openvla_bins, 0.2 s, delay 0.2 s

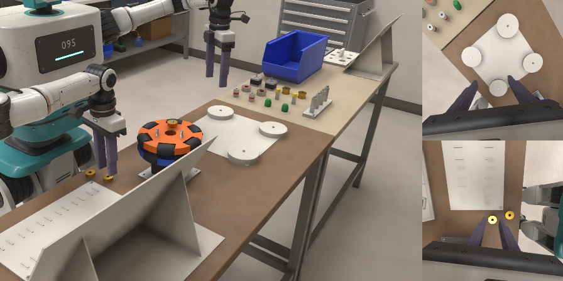R -284 73 1111, -6 88 48, -74 -36 56, 37. L 17 -207 1352, -6 88 48, 45 45 -77, 87. Base. Camera 1520, 6 -87 -48

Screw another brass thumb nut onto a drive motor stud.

128 133 131 128 128 128 73 128 128 128 128 128 128 173 128 128 128
